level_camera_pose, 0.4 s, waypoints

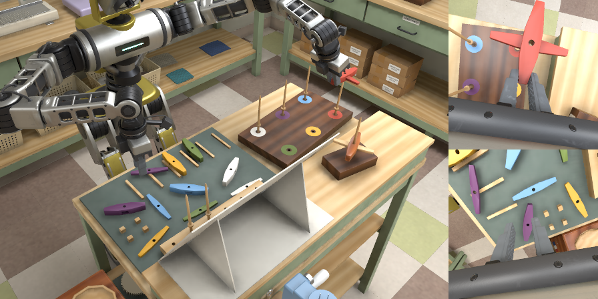R -224 807 832, 0 100 0, 48 0 -88, 27. L 347 744 1162, 33 90 28, 63 1 -78, 16. Base. Camera 964, 0 67 74, 100 0 0
R444702458500600500548500412027 L587686540533590528563501422016 B500500500

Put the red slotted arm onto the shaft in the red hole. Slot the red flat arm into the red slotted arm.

L596688545531590531572500430000
